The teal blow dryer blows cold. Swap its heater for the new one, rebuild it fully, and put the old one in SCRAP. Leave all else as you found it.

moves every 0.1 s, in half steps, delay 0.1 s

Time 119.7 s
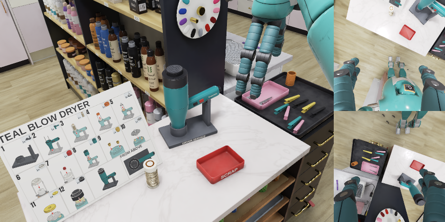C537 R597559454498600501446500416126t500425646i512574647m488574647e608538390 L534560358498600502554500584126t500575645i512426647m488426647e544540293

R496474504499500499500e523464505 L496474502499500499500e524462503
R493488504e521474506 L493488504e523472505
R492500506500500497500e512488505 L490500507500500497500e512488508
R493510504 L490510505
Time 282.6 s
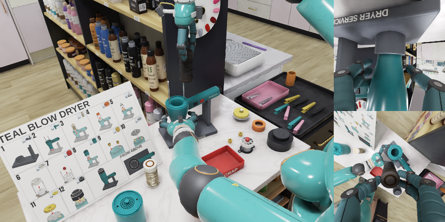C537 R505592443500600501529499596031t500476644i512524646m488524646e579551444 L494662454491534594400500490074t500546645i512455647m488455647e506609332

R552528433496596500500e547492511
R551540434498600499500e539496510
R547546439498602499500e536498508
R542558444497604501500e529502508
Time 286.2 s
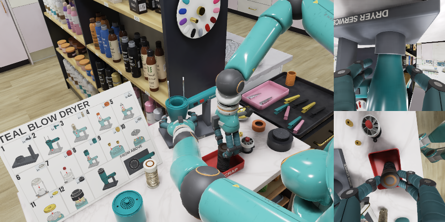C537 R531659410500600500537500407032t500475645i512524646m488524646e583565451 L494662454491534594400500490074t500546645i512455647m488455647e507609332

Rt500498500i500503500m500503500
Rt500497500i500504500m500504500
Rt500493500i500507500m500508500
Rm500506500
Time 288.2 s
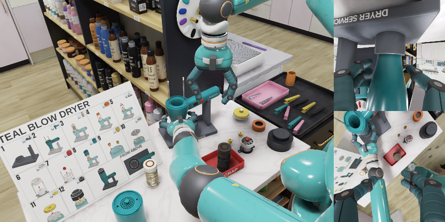C537 R519606407500600500600500492051t500465645i512533646m488533646e585547444 L494662454491534594400500490074t500546645i512455647m488455647e506609332

R417444481502394501500e421496461
R401472479502394501500e410510456
R394494478502394501500e404520450
R393508476501396503500e409524443
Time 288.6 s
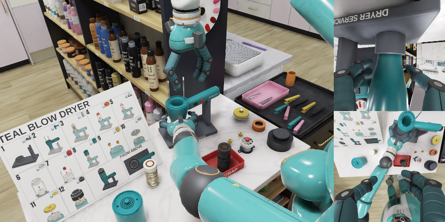C537 R502593403501600500576500565051t500465645i512533646m488533646e568546436 L494662454491534593400500490074t500546645i512455647m488455647e506609332

R399520478501396503500
R414548482502398501500
R432570487502402501500
R457572493501418503500
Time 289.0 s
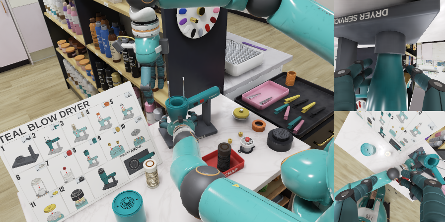C537 R483595398501600499518500598051t500465645i512533646m488533646e550553423 L494662454491534594400500490074t500546645i512455647m488455647e507609332

R479566498500438504500
R494566500501466503500
R498574499
R498590499
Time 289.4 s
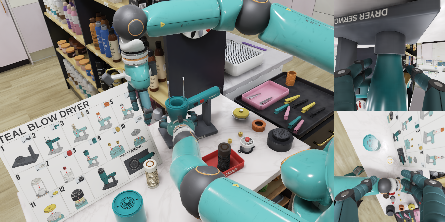C537 R475611397500600500465500594051t500465645i512533646m488533646e545562422 L494662454491534594400500490074t500546645i512455647m488455647e507609332

R500606500500500500500
R502610501
R500606500
R500592500
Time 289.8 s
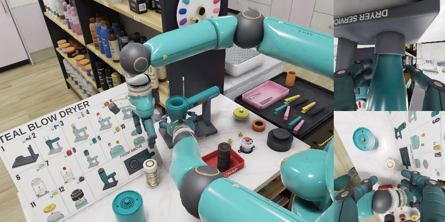C537 R475634397501600500463500593051t500465645i512533646m488533646e544572425 L494662454491534593400500490074t500546645i512455647m488455647e507609332

R500578500e497532503
R499554502
R500534500
R500514500
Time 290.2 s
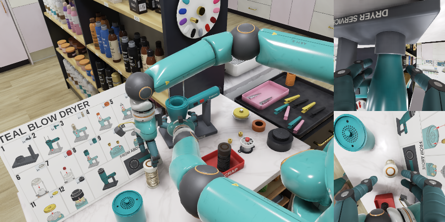C537 R475651397501600500463500593051t500465645i512533646m488533646e543580426 L494662454491534593400500490074t500546645i512455647m488455647e506609332

hold
R500500500
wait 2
R496508500
R492520503
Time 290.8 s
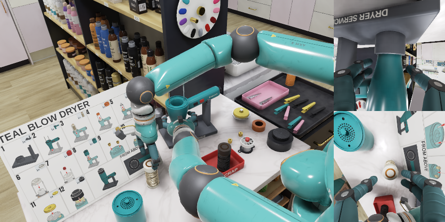C537 R475653397500600500463500593051t500465645i512533646m488533646e543581426 L494662454491534594400500490074t500546645i512455647m488455647e506609332

R495526502
R497526501
R500520500
R500516500
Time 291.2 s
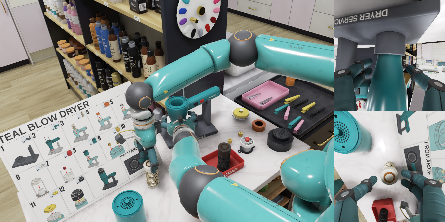C537 R474658397501600500463500593051t500465645i512533646m488533646e542584424 L494662454491534594400500490074t500546645i512455647m488455647e506609332

hold
R499504502
hold
hold
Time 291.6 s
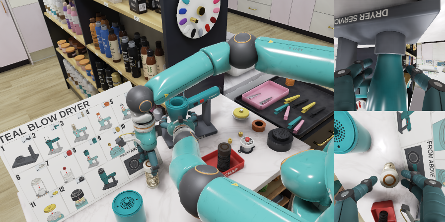C537 R473660397500600500463500593051t500465645i512533646m488533646e542585424 L494662454491534594400500490074t500546645i512455647m488455647e506609332

Rt500503500i500496500m500496500
Rt500511500i500489500m500488500
Ri500489500m500488500
Rt500511500i500490500m500494500
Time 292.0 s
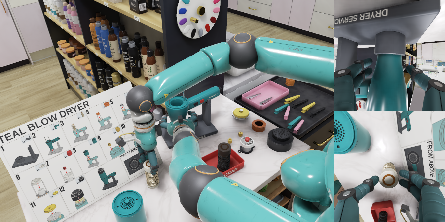C537 R473660397500600500463500593043t500469645i512530646m488529647e542585424 L494662454491534594400500490074t500546645i512455647m488455647e506609332

Rt500499500i500501500m500499500
R500498500t500509497i500494498m500492497
R500486500t500519493i500486495m500484495
R500466500t500527489i500480493m500479492
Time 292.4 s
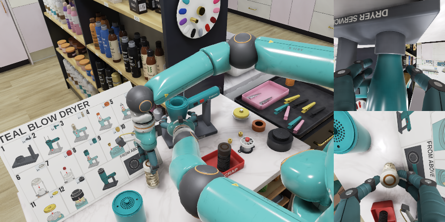C537 R474660397500600500463500593034t500473645i512525646m488524646e542585424 L494662454491534594400500490074t500546645i512455647m488455647e506609332

R501436503m500480493
R502412505i500480494m500479493
R505398509
R508396516
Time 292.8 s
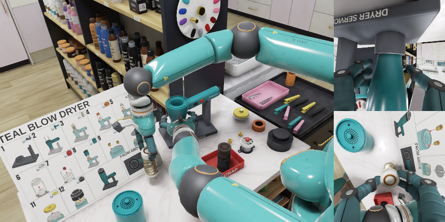C537 R474645398500600500463500593032t500475644i512524646m488524646e543579426 L494662454491534594400500490074t500546645i512455647m488455647e506609332

R511392522
R511392526
R510392528
R513396531500502500500
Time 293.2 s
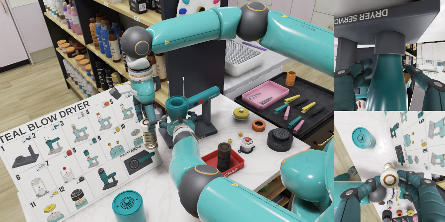C537 R476621403500600500463500593032t500475644i512524646m488524646e547567427 L494662454491534594400500490074t500546645i512455647m488455647e506609332

R519404544
R525416560
R531434578
R537450589
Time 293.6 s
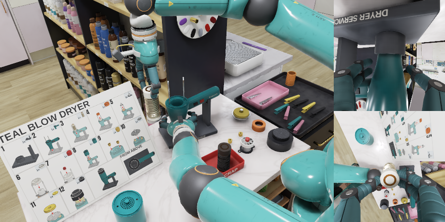C537 R480601414500600500464500593032t500475644i512524646m488524646e552558429 L494662454491534594400500490074t500546645i512455647m488455647e506609332

R540462597
R540468598e541484526
R540480598
R538490596
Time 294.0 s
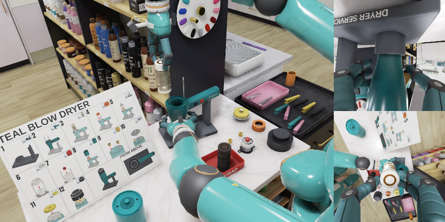C537 R488594432500600500464500593032t500475644i512524646m488524646e560555435 L494662454491534594400500490074t500546645i512455647m488455647e506609332

R534508585
R528516568
R521516548
R514510529
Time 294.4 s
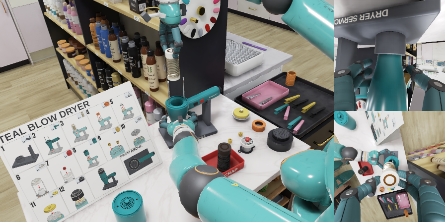C537 R496595452500600499464501593032t500475644i512524646m488524646e567556440 L494662454491534594400500490074t500546645i512455647m488455647e506609332

R505504513502502501500
hold
hold
hold
hold
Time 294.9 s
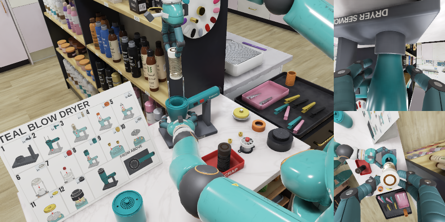C537 R497596454500600500465500594032t500475644i512524646m488524646e569557442 L494662454491534594400500490074t500546645i512455647m488455647e506609332

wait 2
R501504498501500503500
R501510498
R502524501501500503500
R500538500
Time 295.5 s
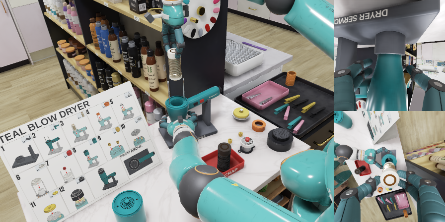C537 R497597454499600501464499593032t500475644i512524646m488524646e570557442 L494662454491534594400500490074t500546645i512455647m488455647e506609332

R500548500
R500550500
R500550500
R500550500
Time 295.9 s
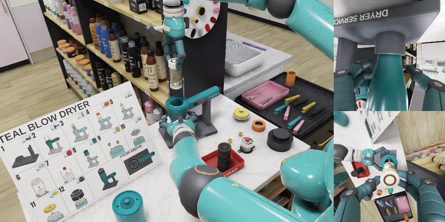C537 R497607454498600501464498593032t500475644i512524646m488524646e572561445 L494662454491534594400500490074t500546645i512455647m488455647e506609332

R500550500
R500552500
R500552500
R500552500
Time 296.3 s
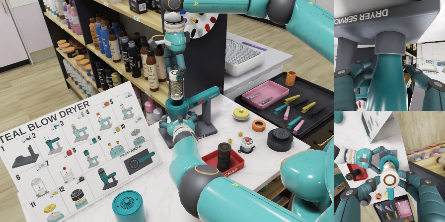C537 R497616454498600501464498593032t500475644i512524646m488524646e573566447 L494662454491534594400500490074t500546645i512455647m488455647e506609332

R500550500
R500550500
R502562501
R500564500e498520504
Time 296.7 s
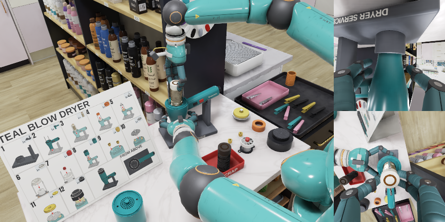C537 R497627454497600501465498594031t500475644i512524646m488524646e573570448 L494662453491534594400500490074t500546645i512455647m488455647e506609332

R500562500
R500560500
R502552501
R504540502
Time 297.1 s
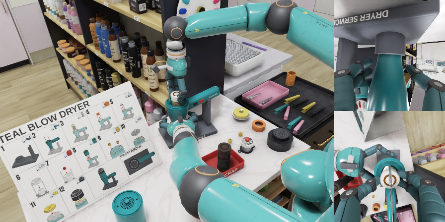C537 R497637454497600501464498593031t500475644i512524646m488524646e573574449 L494662453491534594400500490074t500546645i512455647m488455647e506609332

R504526502
hold
hold
hold
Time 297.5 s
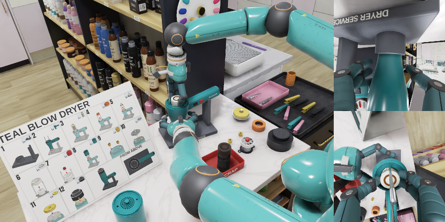C537 R497642454497600501464498593031t500475644i512524646m488524646e573576449 L494662453491534594400500490074t500546645i512455647m488455647e506609332

R504510502t500519493i500485495m500484495
R504504502t500507498i500495499m500494499
R501502503t500499500i500501500m500501500
Rt500498500i500502500m500502500
Rt500497500i500503500m500503500
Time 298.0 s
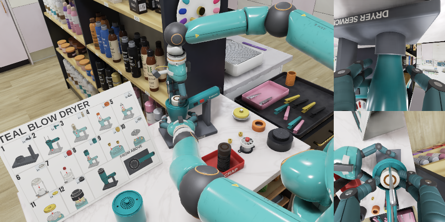C537 R497642454498600501464498593034t500474644i512525646m488525646e573576449 L494662454491534594400500490074t500546645i512455647m488455647e506609332

R502500501t500496500i500504500m500504500
R502488501499500497500t500487501i500511500m500514500
R500470500498500495500t500484501m500516500
R500440500t500485501m500514500
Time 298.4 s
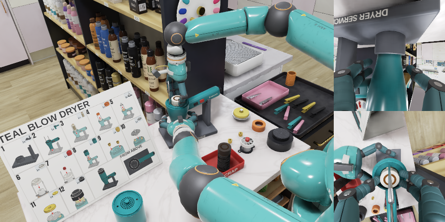C537 R497641454498600501464499593042t500470644i512531646m488529646e573575449 L494662454491534594400500490074t500546645i512455647m488455647e506609332

R500416500t500497500i500503500m500504500
R500400500500502500500m500498500
R507400499500504500500t500504500
R535418499500518500500
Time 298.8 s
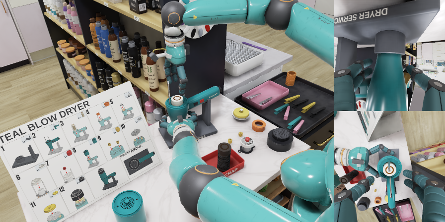C537 R497624454500600500465500594062t500459645i512538646m488540646e572569447 L494662454491534594400500490074t500546645i512455647m488455647e506609332

R568446502498532499500
R594484504498538499500e591480526
R602516503500538500500e606490526
R602538503498538499500e604498521
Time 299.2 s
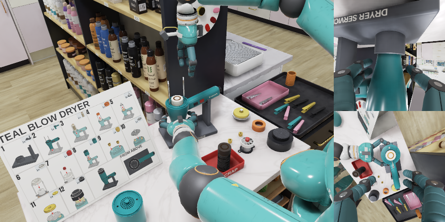C537 R510612454499600500484500599059t500461645i512538646m488538646e585562451 L494662454491534594400500490074t500546645i512455647m488455647e506609332

R598550503499538497500
R594554502498538499500
R590558502498538499500
R587564503498538499500
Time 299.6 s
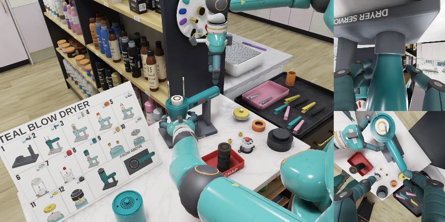C537 R529620455500600501509499600059t500461645i512538646m488538646e607563454 L494662454491534594400500490074t500546645i512455647m488455647e506609332

R584570502500538500500
R579574502500538500500
R573580502498538499500
R566586501498538499500
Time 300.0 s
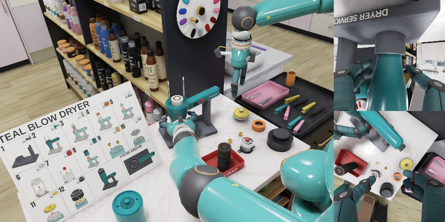C537 R550636455500600501540500592059t500461645i512538646m488538646e624564452 L494662454491534594400500490074t500546645i512455647m488455647e506609332

R561588504500538500500
R557590504500538500500
R553590502500536500500
R545580501500532500500
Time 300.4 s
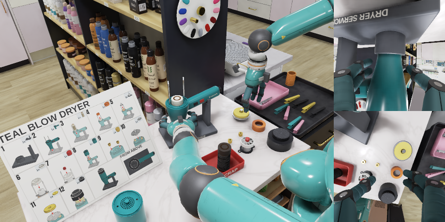C537 R563655456500600500565500576059t500461645i512538646m488538646e632566451 L494662454491534594400500490074t500546645i512455647m488455647e506609332

R534564501500526500500
R523546501500518500500
R514530502500510500500
R506514500500504500500
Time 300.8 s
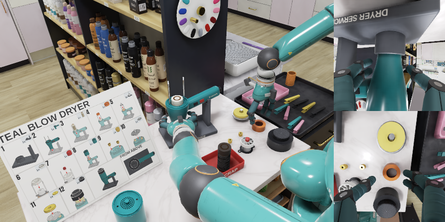C537 R571670456500600500579500562059t500461645i512538646m488538646e633568451 L494662454491534594400500490074t500546645i512455647m488455647e506609332

R500504500500502500500
hold
hold
hold
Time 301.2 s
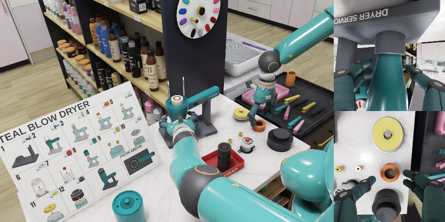C537 R572672456500600500580500560059t500461645i512538646m488538646e633568451 L494662454491534594400500490074t500546645i512455647m488455647e506609332

R501508503
R501518503
R499526502
R499526502
R500522500
